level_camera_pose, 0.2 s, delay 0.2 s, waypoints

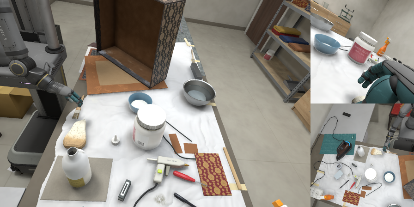R -245 564 531, 35 93 13, 85 -26 -45, 41, tips 13 12 105, 18 65 105, 4 65 105. Camera 651, 11 70 71, 99 -16 0
R439641383535593513585474455041t500500500i500500500m500500500

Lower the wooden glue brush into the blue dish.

R438642391522597511594482472029t501510498i500493499m500496498
